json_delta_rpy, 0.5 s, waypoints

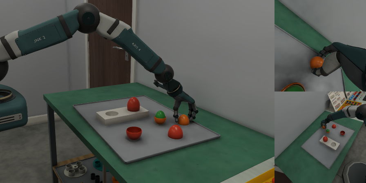R 726 -263 27, 0 0 -100, 92 -39 0, 46, tips 15 17 125, 24 78 126, 7 78 126. Base. Camera -111 -878 440, 65 71 -28, 75 -67 3

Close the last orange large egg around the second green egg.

{"arm": {"position": {"x": 0.1, "y": 0.2, "z": 1.1}, "grip": 0.29, "thumb": {"thumb_x": 0.4, "thumb_y": 7.4, "thumb_z": -1.2}, "index": {"index_x": 0.0, "index_y": -3.9, "index_z": 0.0}, "middle": {"middle_x": 0.0, "middle_y": -4.5, "middle_z": -1.3}}}
